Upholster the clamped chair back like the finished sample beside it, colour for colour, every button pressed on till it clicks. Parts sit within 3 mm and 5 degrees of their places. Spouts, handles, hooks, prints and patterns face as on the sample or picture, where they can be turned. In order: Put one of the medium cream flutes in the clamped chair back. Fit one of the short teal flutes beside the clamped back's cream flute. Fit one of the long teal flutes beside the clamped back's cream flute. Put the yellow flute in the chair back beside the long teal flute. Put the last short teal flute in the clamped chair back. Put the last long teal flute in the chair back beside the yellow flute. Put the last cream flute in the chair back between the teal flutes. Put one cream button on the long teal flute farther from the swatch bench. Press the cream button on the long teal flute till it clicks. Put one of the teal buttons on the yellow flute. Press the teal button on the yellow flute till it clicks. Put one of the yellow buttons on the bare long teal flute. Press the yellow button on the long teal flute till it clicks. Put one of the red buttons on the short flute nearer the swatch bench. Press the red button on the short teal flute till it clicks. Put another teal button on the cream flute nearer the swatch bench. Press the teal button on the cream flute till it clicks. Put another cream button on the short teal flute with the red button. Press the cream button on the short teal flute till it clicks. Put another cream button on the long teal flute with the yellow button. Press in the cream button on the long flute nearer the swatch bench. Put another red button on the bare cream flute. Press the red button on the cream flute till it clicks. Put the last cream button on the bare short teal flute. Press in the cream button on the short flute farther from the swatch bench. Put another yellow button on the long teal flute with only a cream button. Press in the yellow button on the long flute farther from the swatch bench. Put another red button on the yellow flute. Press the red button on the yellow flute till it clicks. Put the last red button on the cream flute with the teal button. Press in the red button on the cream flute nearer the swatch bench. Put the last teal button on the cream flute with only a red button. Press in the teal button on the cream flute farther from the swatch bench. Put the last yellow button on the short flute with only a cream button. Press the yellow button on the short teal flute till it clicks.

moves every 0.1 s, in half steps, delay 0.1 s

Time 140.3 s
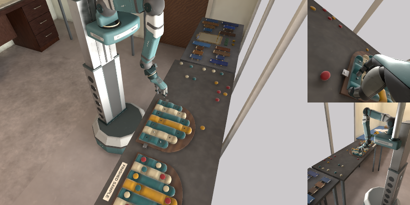C548 R511731476500600500579500438022t515521624i515573626m506543574e499592482

B461501484
B468501487
B476501491
R502500499 B485500495
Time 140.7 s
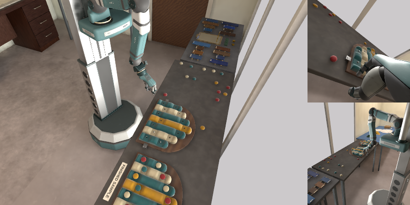C548 R495731482500600500576500435022t515521624i515573626m506543574e482592489

hold
B501500503
R502502499 B505500510
B508500520
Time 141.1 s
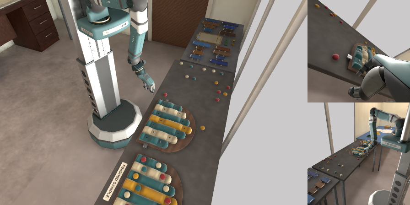C548 R494731484500600500576500435022t515521624i515573626m506543574e479591491

B511501530
R501500502500498500500 B515501539
B518501546
B520501553
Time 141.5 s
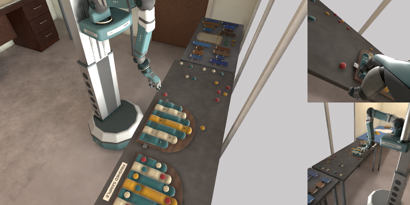C548 R505731491500600500583500444022t515521624i515573626m506543574e488592495

R500500500500500500500 B522501561
B524502567
B526502572
R503500501 B528502574
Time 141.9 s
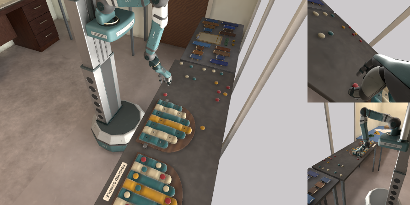C548 R524731505500600500592500461022t515521624i515573626m506543574e506592506

B529502576
B529502580
B529503581
B529503580
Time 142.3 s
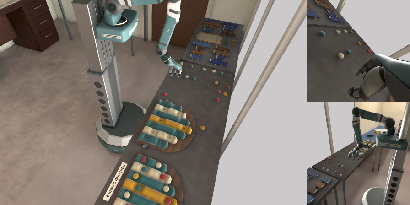C548 R543731528500600500599500484022t515521624i515573626m506543574e525592524

B528502576
B526502571
B525502570
B523502565
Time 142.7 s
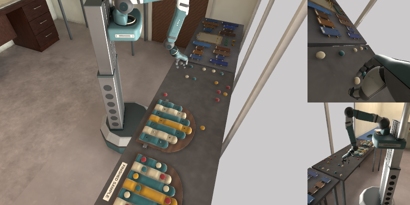C548 R555731553500600500600500507022t515521624i515573626m506543574e539591546

B521502558
R499500498 B519502551
B516502543
B512501535
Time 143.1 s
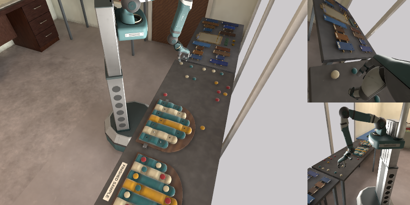C548 R561732574500600500597500524022t515521624i515573626m506543574e546592564

B509501527
B506501519
B503501510
R501500497
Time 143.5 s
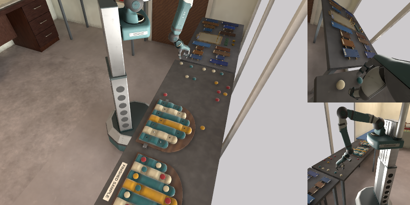C548 R562732582500600500595500531022t515521624i515573626m506543574e548592573

hold
hold
hold
hold
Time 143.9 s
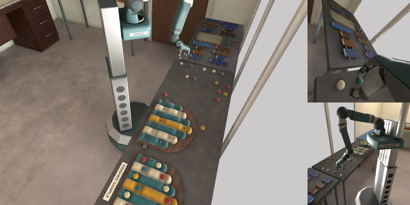C548 R562732582500600500595500531022t515521624i515573626m506543574e548592573

hold
hold
R498512504500498500500 B500500500
R494528510
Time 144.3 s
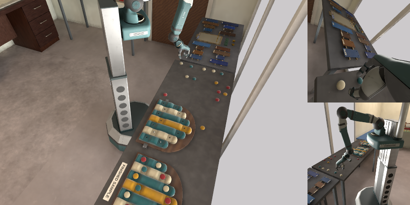C548 R562732582500600500595500531022t515521624i515573626m506543574e548592574

R493544516500496500500
R491554517500494500500
R493546511
R496534505t500505500i499495500
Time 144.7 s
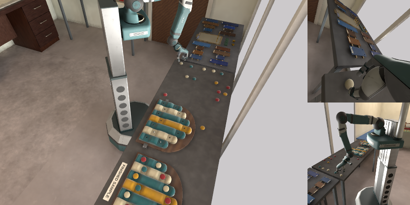C548 R560742585500600500594500534022t515521624i515573626m506543574e549601577

R498526501
R500520500i500494500
R500512500t500504500i500494500
R500504500i500494500
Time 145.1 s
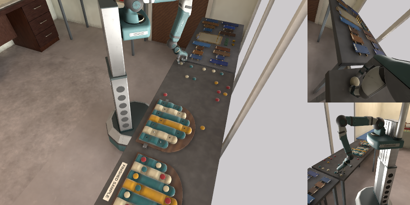C548 R560747585500600500594500534015t515526624i515568626m506543574e550607578

Rt500504500i500493500
Rt500501500i501495499m500500499
Rm500500498
Rm500500497
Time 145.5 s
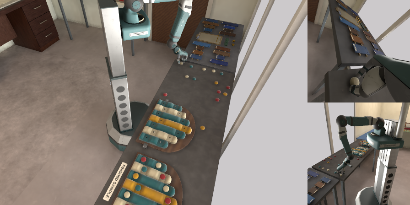C548 R560747586501600500594499534013t515526625i515566626m506543574e550607578

R497502499t500502499i500497499
R497492499
R499476498
R499452498t500503499i500497499m500500499
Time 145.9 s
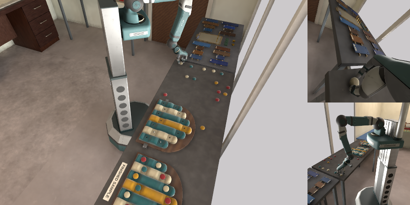C548 R560745585500600500594500534012t515527624i515565625m506543571e549607578

R498438492500502500500t500502500i500498500
R491438457500512500500
R486448416500522500500t500502501i500497501m500500504
R481468391500532500500t500503500i501496500
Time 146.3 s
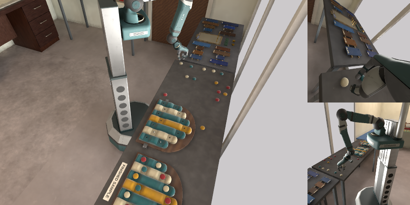C548 R559733579500600500596500529009t515529624i515562625m506543571e549595574

R479486378500536500500t500504500i501494500
R479494374498540501500t500504500i501494500
R485498409498528501500t500504500i500495500
Rt500504500i501494499
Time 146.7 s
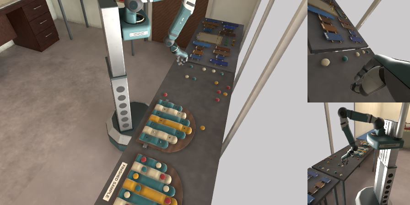C548 R554729555500600501600500502002t515533624i516556626m506543574e552593553

R499502491t500504500
Rt500504500
R501500509500498500500t500489500i498515500
R504498523500492500500t500484500i498521500
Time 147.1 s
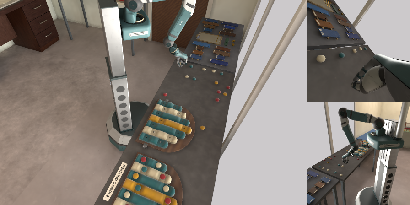C548 R554730553500600500600500501000t515537624i517552625m506543575e552593549

R509498548500484500500
R514500573500478500500
R516502592500472500500
R519506606500468500500
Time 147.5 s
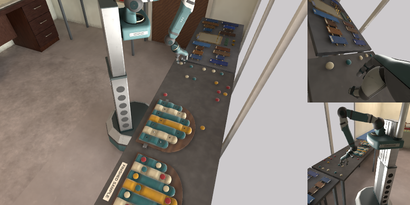C548 R556730564500600500599500514021t515522624i515572625m506543575e552592558

R516520601500470500500
R512540581500478500500
R507548552502486499500
R503542526
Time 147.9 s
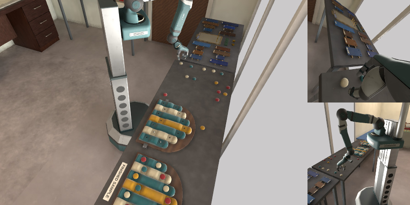C548 R560736583500600499594500533022t515521624i515572625m506543575e549595574

R501526509
R498510501
R498502501500500500500
hold
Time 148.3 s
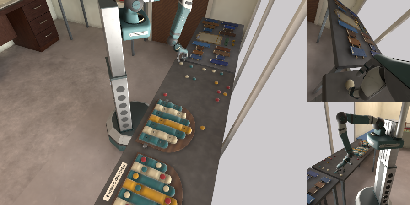C548 R560740585500600500594500534022t515521624i515572625m506543575e549601577

R500500500
R499510498
R499526498
R500532500t500505500i500496500
R500528500
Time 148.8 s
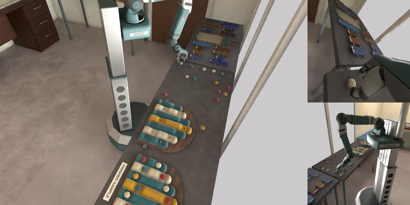C548 R559743585500600500594500534022t515521624i515572625m506543575e549604577

R500516500t500505500i500496500
R500506500t500504500i500496500
R500504500i500496500
Rt500504500i500496500
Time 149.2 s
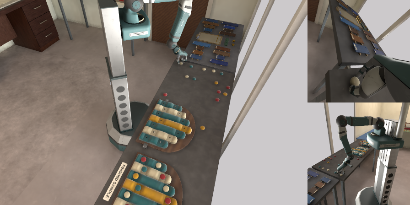C548 R559747585500600500594500534015t515526624i515568625m506543575e550608577

Rt500505500i500495500
Rt500506500i500495500
Rt500504499i500497499m500500499
R499498498m500500498
R499486498m500500497
R502466499m500500497
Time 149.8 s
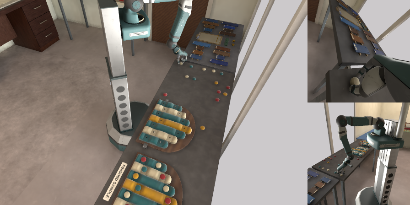C548 R559746585500600500594500535013t515527625i515566625m506543574e550607577

R501444497
R495436475500506500500
R488440435500518500500
R484458403501528502500
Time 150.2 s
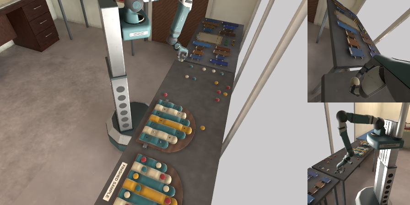C548 R559736583500600500594500533013t515527624i515566625m506544571e549597575

R480478385501534502500
R478492377500538500500
R478496372498540501500
R477496371498542501500
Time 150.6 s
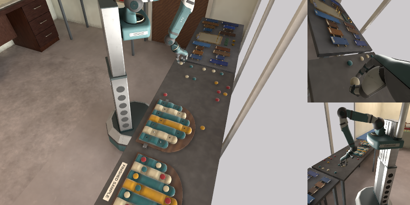C548 R555730560500600501600500509013t515527624i515566625m506544571e552593556

R477496371499544498500
R472496371497544499500
R466496372498544501500
R462498374498544501500
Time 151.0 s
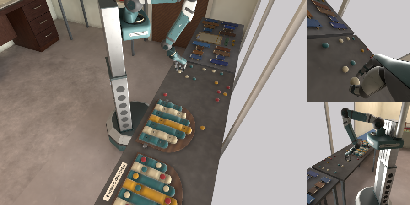C548 R550729534500600501597500477013t515527624i515566625m506544571e550593530

R460500373498544501500
R458500374498544501500
R454500376498544501500
R450500377498542501500
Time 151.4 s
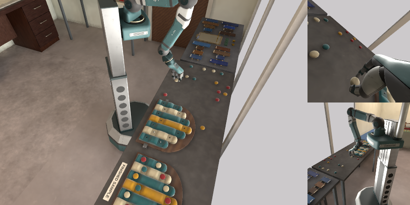C548 R541728508500600501584500446013t515527624i515566625m506544571e540592504

R448500378498540501500
R447500379498538501500
R443502380498536501500
R440504380498534501500
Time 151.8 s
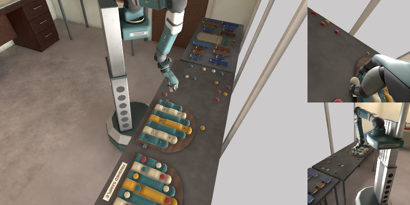C548 R531728482500600501565501424013t515527624i515566625m506544571e523590486

R441504381498532501500
R441504381498530501500
R440504382498528501500
R441504384498526501500
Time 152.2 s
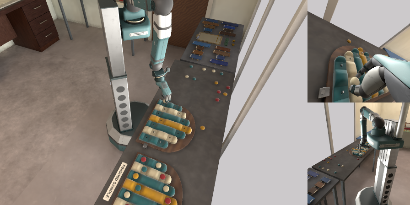C548 R519729457500600501544500410013t515527624i515566625m506544571e506589475

R441506384498524501500
R442508390498520501500
R447512399498518501500
R458518423500514500500
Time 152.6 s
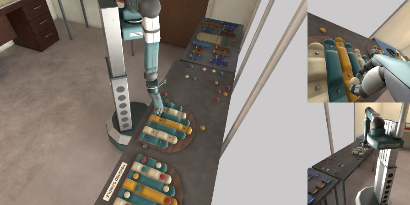C548 R507731433500600500528500404013t515527624i515566625m506544571e493591469

R474524455
R487520482498502501500
R494510494
hold
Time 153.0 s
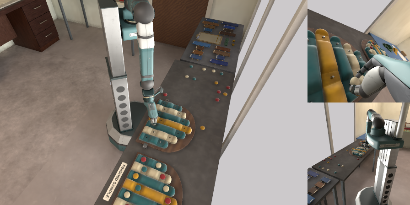C548 R501735422500600501521501402013t515527624i515566625m506544571e488596467

hold
hold
R501506502
R503514501t500502500i501498500
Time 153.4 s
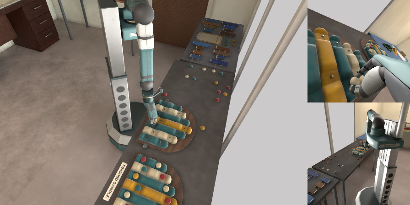C548 R501736421500600500521500402013t515527624i515566625m506544571e487597466

R503516501t500501500i500499500
R501516502t500499500i500501500
Rt500497500i500503500
R500498500t500500499i500500499
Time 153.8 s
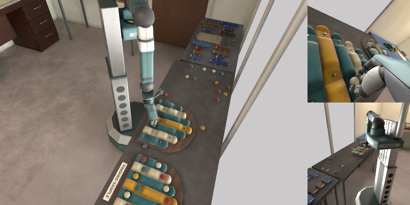C548 R501739422500600500522500402014t515526625i515567625m506544571e488600466

R500490500t500498500i500502500
R498486501t500506500i500496500m500500503
R498488501t500505500i500491500
R500494500t500505500i500496500m500500503
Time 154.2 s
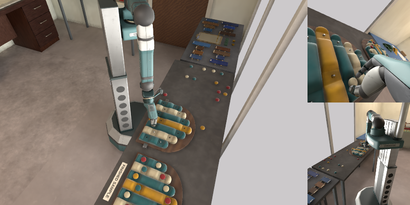C548 R501737421500600500521500402013t515527624i515566625m506543572e488598466

R500498500t500504500i500495500
Rt500504500i500497500
Rt500502500i500498500
Rt500503499i500497499m500500499
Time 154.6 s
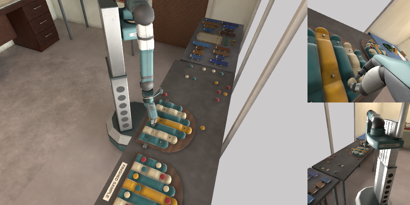C548 R501736421500600500521500402004t515533624i516560625m507543574e487597466

Rt499500500i500499500m499500500
R500506500t500503499i500496499m500500499
R500514500t501507498i501493498m500500497
R500524500t501510497i501491497
R499530503t501507498i501494498m500500497
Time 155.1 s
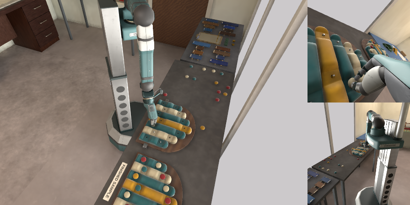C548 R501738421500600499521499402000t515534624i516556624m506544572e488599466

R500532504t500506499i500497499m500500497
Rm500500497
Rm500500497
R500532507
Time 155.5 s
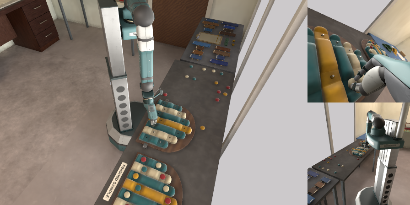C548 R501738421500600499521499402002t515533624i516555624m506544568e488600466

R500530507t501507498i500498500
R500514507t501502499i500502501m500500501
R500498507t500494500i499511501m500500504
R500480504t500487501i499516501m500500505
R504466507t500487501i499515501m500500505
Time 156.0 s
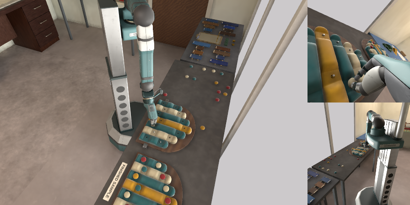C548 R501737421500600500521500402003t515534624i516559625m507544569e488598466

R526466533500492500500
R552476562500484500500i500503500
R572484581500480500500
R579490590500476500500
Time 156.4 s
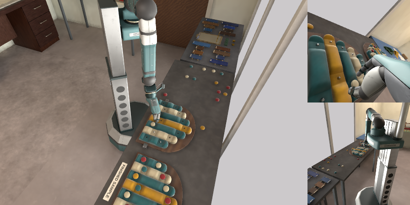C548 R507731428500600500527500404022t515521625i515573626m507544574e492591469

R580492595500474500500
R580494595502474499500
R581496597502472499500
R582496598500470500500
